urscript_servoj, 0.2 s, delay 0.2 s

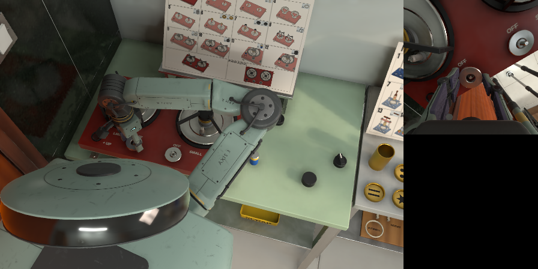R joints 25 107 -76 132 -68 89 -44, 464 239 859, 0 0 -100, -45 -89 0, 48. Torso joints 570. Base. Camera 32 -237 1918, 43 24 -87, 41 -91 -5
servoj([0.4296, 1.8608, -1.3297, 2.3057, -1.1947, 1.5506, -0.7645])
rq_move(153)
set_torso([0.570])
set_base([0.000, 0.000, 0.0000])

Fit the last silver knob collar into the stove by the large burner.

servoj([0.4259, 1.8463, -1.3674, 2.3213, -1.2306, 1.5283, -0.7554])
rq_move(173)
